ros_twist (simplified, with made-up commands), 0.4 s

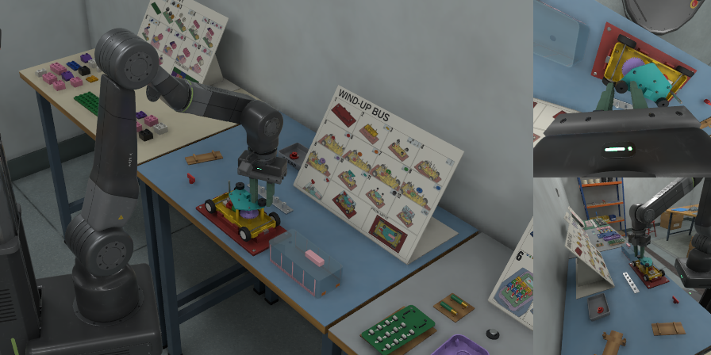R 459 110 894, -1 0 -100, -82 57 1, 29. Base. Camera 130 -1336 1980, 19 80 -57, 97 -23 0

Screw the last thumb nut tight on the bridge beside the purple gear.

twist: {linear: {x: 0.002, y: -0.001, z: -0.001}, angular: {x: 0.00, y: -0.01, z: 2.09}}
gripper: {position: 0.029}
cmd_vel: {linear: {x: 0.000, y: 0.000}, angular: {z: 0.000}}
